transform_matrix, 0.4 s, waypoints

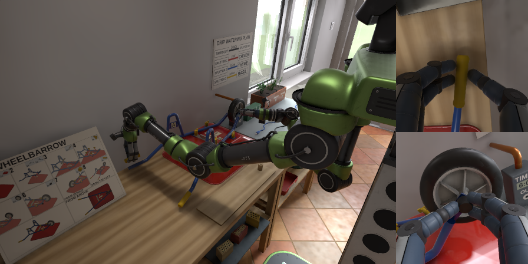R 574 -280 178, 98 -2 -20, -9 -94 -33, 10, tips 0 -12 143, 12 15 146, -12 15 147. L 793 292 80, -5 15 -99, 96 -25 -9, 15, tips 0 16 145, 12 -17 146, -12 -16 146. Base. Camera -49 811 730, 57 -67 -48, -76 -66 1
right matrix: 0.181 -0.090 0.979 0.574 -0.343 -0.939 -0.023 -0.280 0.922 -0.332 -0.201 0.178; gripper: 0.010; thumb: 0.000 -0.012 0.143; index: 0.012 0.015 0.146; middle: -0.012 0.015 0.147
left matrix: 0.264 0.963 -0.051 0.793 0.956 -0.254 0.149 0.292 0.131 -0.088 -0.987 0.080; gripper: 0.015; thumb: 0.000 0.016 0.145; index: 0.012 -0.017 0.146; middle: -0.012 -0.016 0.146
base: 0.000 0.000 0.000

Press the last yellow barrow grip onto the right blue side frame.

right matrix: 0.186 -0.089 0.979 0.574 -0.344 -0.939 -0.020 -0.281 0.921 -0.332 -0.205 0.176; gripper: 0.000; thumb: 0.000 0.016 0.125; index: 0.012 -0.007 0.137; middle: -0.012 -0.012 0.133
left matrix: 0.269 0.962 -0.046 0.797 0.954 -0.260 0.150 0.318 0.133 -0.084 -0.988 0.068; gripper: 0.012; thumb: 0.000 0.015 0.145; index: 0.012 -0.016 0.145; middle: -0.012 -0.014 0.146
